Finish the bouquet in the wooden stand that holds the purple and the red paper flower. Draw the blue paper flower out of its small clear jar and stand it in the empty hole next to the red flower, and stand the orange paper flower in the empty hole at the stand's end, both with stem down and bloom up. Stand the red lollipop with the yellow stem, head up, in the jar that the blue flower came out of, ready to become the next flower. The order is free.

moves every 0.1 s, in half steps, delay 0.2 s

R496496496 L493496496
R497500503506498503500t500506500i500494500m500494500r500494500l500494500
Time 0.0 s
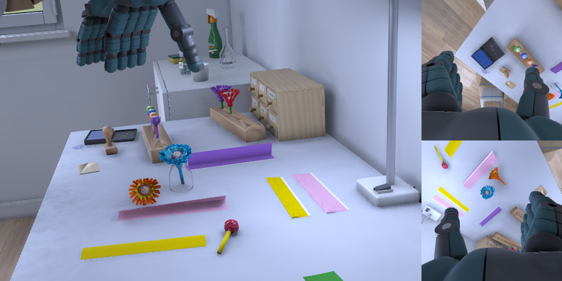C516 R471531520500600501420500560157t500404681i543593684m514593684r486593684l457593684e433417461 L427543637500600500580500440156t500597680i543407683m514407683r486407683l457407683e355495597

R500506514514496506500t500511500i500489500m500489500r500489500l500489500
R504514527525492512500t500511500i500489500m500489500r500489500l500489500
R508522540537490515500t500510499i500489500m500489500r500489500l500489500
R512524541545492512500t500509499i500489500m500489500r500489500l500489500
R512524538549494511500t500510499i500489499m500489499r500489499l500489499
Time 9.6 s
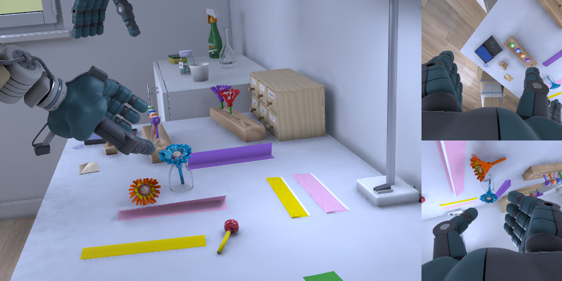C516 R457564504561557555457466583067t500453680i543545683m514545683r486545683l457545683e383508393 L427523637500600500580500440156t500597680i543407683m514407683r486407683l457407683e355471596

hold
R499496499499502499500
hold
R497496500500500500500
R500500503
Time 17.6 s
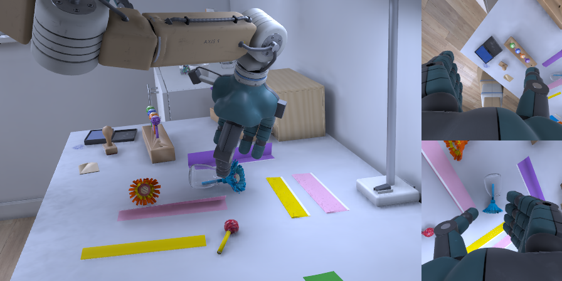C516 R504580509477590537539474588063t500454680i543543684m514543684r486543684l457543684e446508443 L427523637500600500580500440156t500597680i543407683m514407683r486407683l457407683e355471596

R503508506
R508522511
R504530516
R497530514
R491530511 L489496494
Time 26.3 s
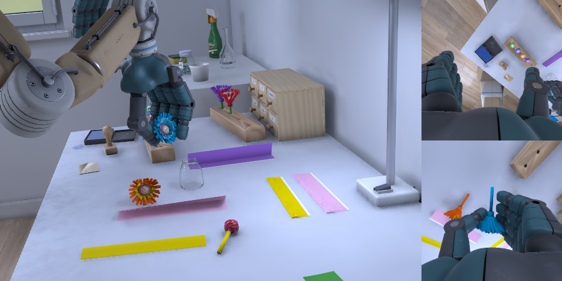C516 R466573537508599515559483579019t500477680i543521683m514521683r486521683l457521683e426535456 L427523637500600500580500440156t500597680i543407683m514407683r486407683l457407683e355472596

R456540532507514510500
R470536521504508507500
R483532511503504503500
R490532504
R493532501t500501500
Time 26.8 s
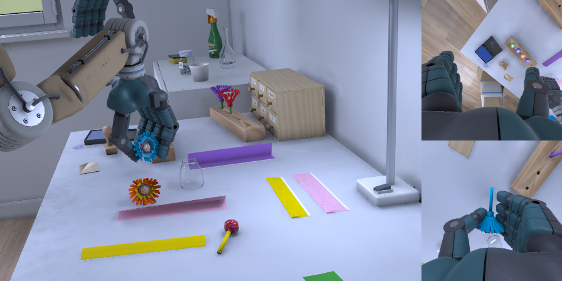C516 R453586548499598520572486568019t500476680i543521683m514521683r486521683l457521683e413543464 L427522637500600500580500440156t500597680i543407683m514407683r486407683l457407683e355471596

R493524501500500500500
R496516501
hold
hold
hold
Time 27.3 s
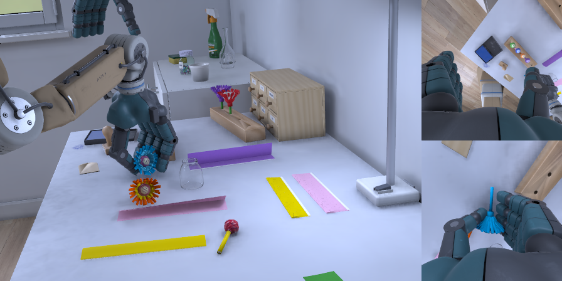C516 R452593548499598521572486568019t500476680i543521683m514521683r486521683l457521683e408545466 L427523637500600500580500440156t500597680i543407683m514407683r486407683l457407683e355471596

R496496499t500498500i500502500m500502500r500502500l500502500
Rt500490501i500510501m500510501r500510501l500510501
Rt500481500i500518500m500518500r500518500l500518500
Rt500480500i500517500m500517500r500517500l500517500
Ri500513500m500513500r500513500l500513500
hold
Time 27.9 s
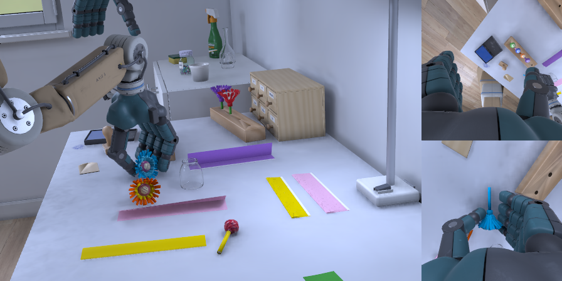C516 R452594548499598521572486568034t500470680i543530684m514530684r486530684l457530684e408545466 L427523637500600500580500440156t500597680i543407683m514407683r486407683l457407683e355471596

Ri500503500m500503500r500503500l500503500
hold
hold
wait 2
R499478496
R499458493
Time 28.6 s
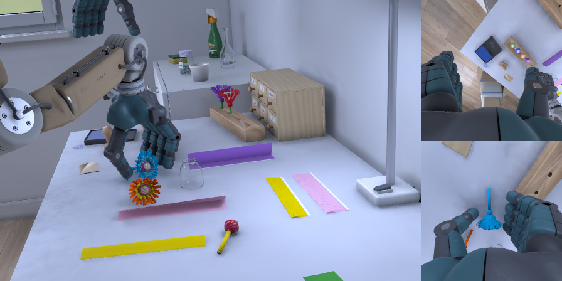C516 R452594548499598521572486568062t500455680i543542684m514542684r486542684l457542684e408545466 L427523637500600500580500440156t500597680i543407683m514407683r486407683l457407683e355471596

R499438487
R499430484499504501500
R502446487497522506500
R503472492496540513500
R503488494495550515500
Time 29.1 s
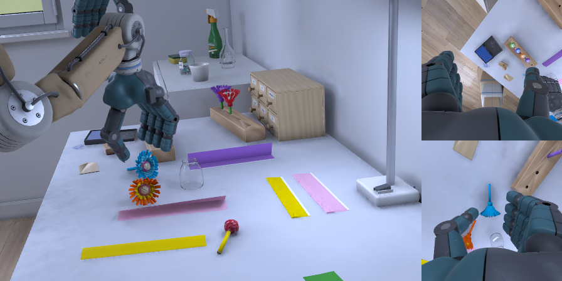C516 R452581546499598521575487565062t500455680i543542684m514542684r486542684l457542684e413543463 L427522637500600500580500440156t500597680i543407683m514407683r486407683l457407683e355471596

R506492494495552515500
R504494493493554515500
R503494494493554515500
R504494496495554515500
R504494493495554515500
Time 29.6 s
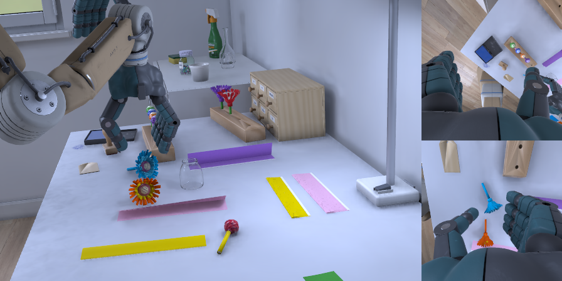C516 R454578544495598517596501528062t500455680i543542684m514542684r486542684l457542684e419540463 L427523637500600500580500440156t500597680i543407683m514407683r486407683l457407683e355471596

R504496493494554514500
R504494493494554514500
R504494493495554515500
R506494494495554515500
R504494493494552514500
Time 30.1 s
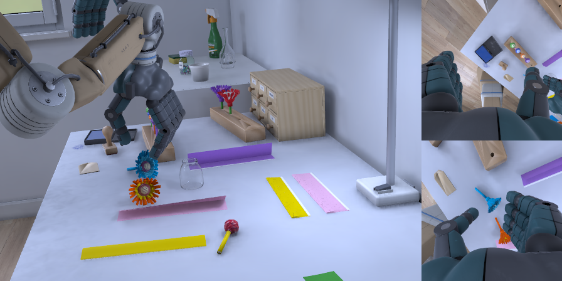C516 R456578542489598516596515476062t500455680i543542684m514542684r486542684l457542684e424537461 L427523637500600500580500440156t500597680i543407683m514407683r486407683l457407683e355472596

R501494496496548513500
R501496496497538511500
R501496496497526508500
R500496497499516504500
R499494499499510501500
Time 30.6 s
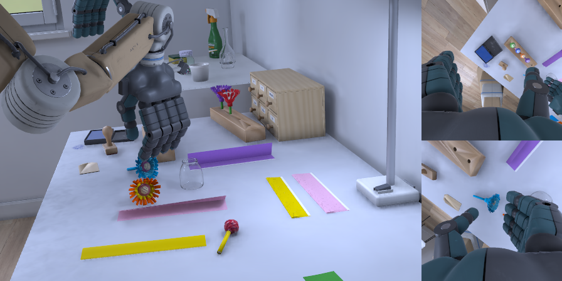C516 R457578541483597519570525433062t500455680i543542684m514542684r486542684l457542684e428534459 L427523637500600500580500440156t500597680i543407683m514407683r486407683l457407683e355472596

hold
hold
hold
R494512503501502499500t500505500i500494499m500494499r500494499l500494499
R490528507
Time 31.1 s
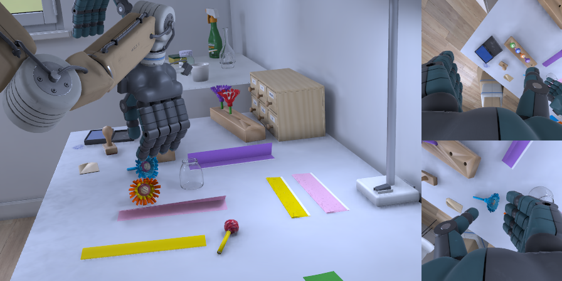C516 R457577541482597519565526429062t500455680i543542684m514542684r486542684l457542684e428533458 L427523637500600500580500440156t500597680i543407683m514407683r486407683l457407683e355472596

R486536511
R486536511t500505500i500496500m500496500r500496500l500496500
R489534508501502499500t500501500i500500501m500500501r500500501l500500501
R491530506t500504499i500499500m500499500r500499500l500499500
R493522504t500501500
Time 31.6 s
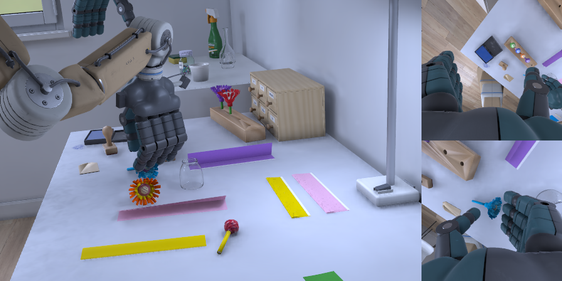C516 R455585543483597519565526428052t500459680i543536683m514536683r486536683l457536683e423537461 L427523637500600500580500440156t500597680i543407683m514407683r486407683l457407683e355472596

R494512503t500503500
R496504501t500501500i500498500m500498500r500498500l500498500
Rt500502500i500499500m500499500r500499500l500499500
Rt500504499i500498500m500498500r500498500l500498500
Rt500501500i500500501m500500501r500500501l500500501
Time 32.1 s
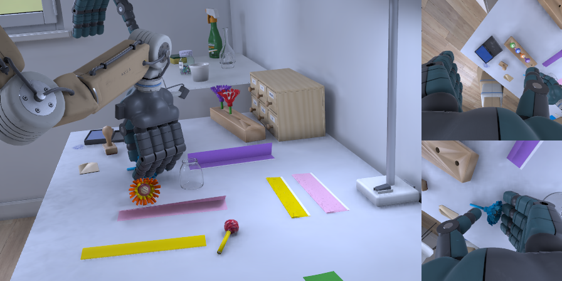C516 R454591544483596520564526428047t500462680i543535683m514535683r486535683l457535683e419540462 L427523637500600500580500440156t500597680i543407683m514407683r486407683l457407683e355472596

Rt500501500i500499500m500499500r500499500l500499500
Rt500504501i500495500m500495500r500495500l500495500
hold
Rt500504500i500495500m500495500r500495500l500495500
Rt500505500i500495500m500495500r500495500l500495500
Rt500505500i500495500m500495500r500495500l500495500
Rt500505500i500495500m500495500r500495500l500495500
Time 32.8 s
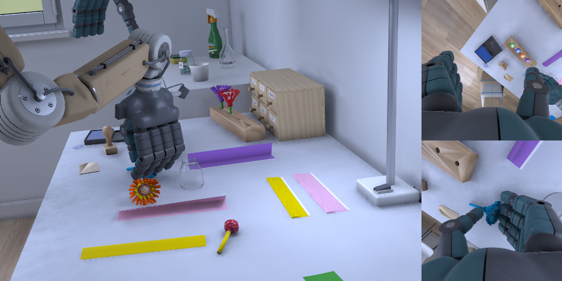C516 R454591544483597520564526428037t500466680i543529683m514529683r486529683l457529683e419540462 L427523637500600500580500440156t500597680i543407683m514407683r486407683l457407683e355471596

Rt500505500i500495500m500495500r500495500l500495500
Rt500505500i500495500m500495500r500495500l500495500
Rt500505500i500495500m500495500r500495500l500495500
Rt500499500i500495500m500501500r500495500l500495500
Rt500499500i500495500r500501500l500495500
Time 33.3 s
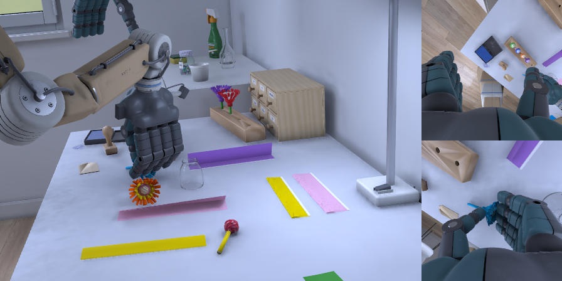C516 R454591544483597520564526428024t500472680i543522683m514522683r486522683l457522683e419540462 L427523637500600500580500440156t500597680i543407683m514407683r486407683l457407683e355471596

Ri500495500m500502500r500501500l500495500
Ri500495500l500495500
hold
Ri500494500l500494500
hold
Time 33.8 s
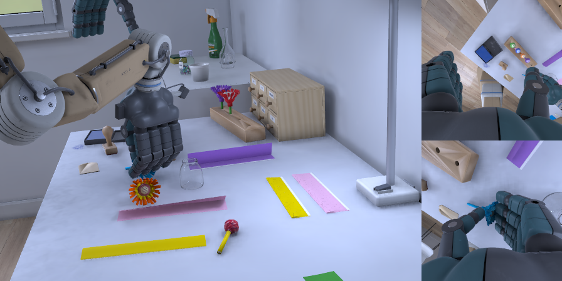C516 R454591544483597520564526428023t500471681i543520684m514520684r486520684l457520684e419540462 L427523637500600500580500440156t500597680i543407683m514407683r486407683l457407683e355471596

hold
Ri500494500l500494500
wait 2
Rt500503499i500498499m500498499r500498499l500498499
Rt500506498i500497499m500497499r500497499l500497499
Rt500509498i500496499m500496499r500496499l500496499
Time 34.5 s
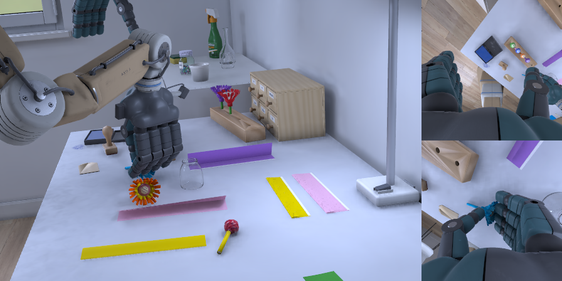C516 R454591544483597520564526428023t500470681i543519684m514519684r486519684l457519684e419540462 L427523637500600500580500440156t500597680i543407683m514407683r486407683l457407683e355471596

Rt500508498
Ri500497499m500497499r500497499
Rl500497499
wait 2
R497478500
R500458500499498499500
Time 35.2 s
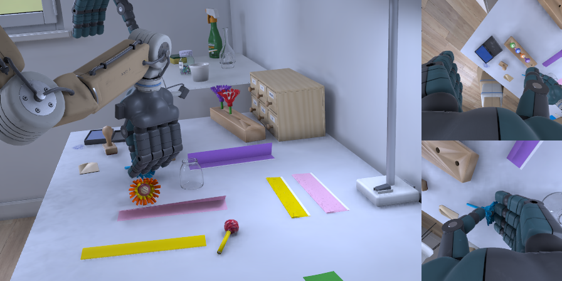C516 R454591544483597520564526428020t500472680i543518684m514518684r486518684l457518684e419540462 L427523637500600500580500440156t500597680i543407683m514407683r486407683l457407683e355471596

R506444503500494497500
R514438509503488494500
R532436516506476489500i500497499m500497499r500497499
R550436526507464482500t500505498
R564438541510456476500t500506498
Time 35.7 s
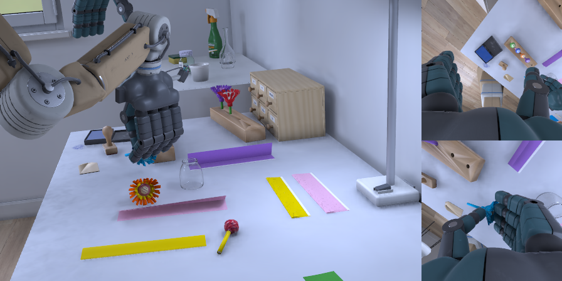C516 R456581545485597520568525431019t500473680i543517684m514517684r486517684l457517684e424536462 L427523637500600500580500440156t500597680i543407683m514407683r486407683l457407683e355471596

R573440555510454473500m500496499l500497499
R572448569510458473500t500506498r500496499
R572458580510466473500
R566470589509472475500i500497499
R559478596508476473500t500505499l500498499
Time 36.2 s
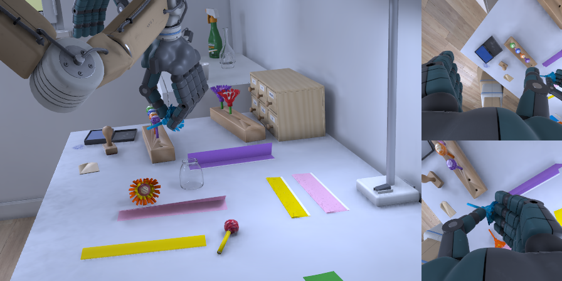C516 R475565558497597525593512465018t500473680i543517684m514517684r486517683l457517683e436528473 L427523637500600500580500440156t500597680i543407683m514407683r486407683l457407683e355472596

R552488603505480473500i500498500
R546494603505482473500t500498502i500500501m500500501r500500501l500500501
R526496564503490480500t500500502i500497501m500497501r500497501l500497501
R505496520t500501502i500497501m500497501r500497501l500497501
Rt500503501i500495500m500495500r500495500l500495500
